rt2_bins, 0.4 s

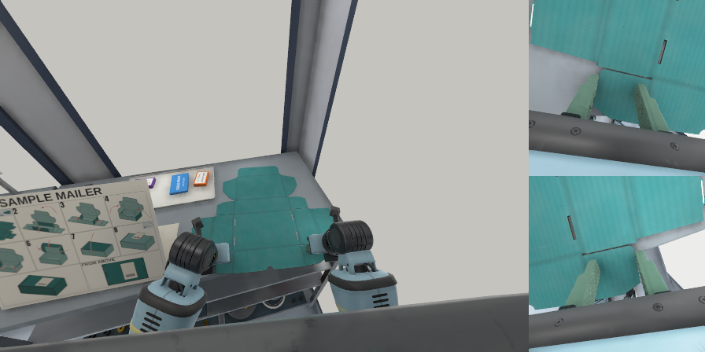R 374 -203 18, 35 8 -93, 1 -100 -8, 47. L 369 116 18, 36 -6 -93, 3 -100 7, 47. Base. Head -5 42. Camera 95 -7 599, 74 -6 -67, -9 -100 0

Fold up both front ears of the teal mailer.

0 127 136 153 128 112 126 149 127 121 152 128 112 129 149 128 128 128 128 128
